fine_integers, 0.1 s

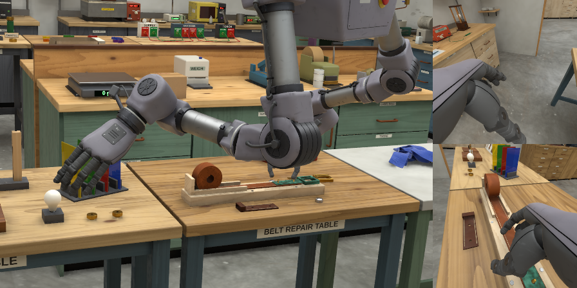R 302 -382 76, -22 42 -88, 92 38 -5, 33, tips 15 14 124, 23 79 126, 5 43 74, -11 40 66, -27 38 59. L 328 412 248, 48 8 -87, 17 -99 0, 96, tips 15 12 123, 26 -105 124, 5 -106 125, -16 -106 122, -40 -102 103. Base. Camera -661 1327 682, 56 -79 -26, -80 -59 6
30171,-38218,7568,-15088,-22270,-3222,3255,1517,1390,12414,2342,7946,12575,500,4343,7414,-1129,3986,6597,-2711,3791,5931,32813,41209,24753,-29876,-2585,-7755,9600,1501,1197,12309,2592,-10543,12444,500,-10619,12530,-1612,-10640,12166,-3973,-10204,10318,0,0,0

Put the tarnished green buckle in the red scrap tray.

29456,-41813,7426,-18521,-19103,-4791,3291,1507,1390,12410,2339,8044,12551,500,4344,7423,-1133,3985,6607,-2714,3790,5940,32816,41218,24757,-29857,-2591,-7753,9600,1500,1195,12310,2592,-10540,12445,500,-10616,12531,-1612,-10639,12166,-3972,-10202,10318,0,7,-2
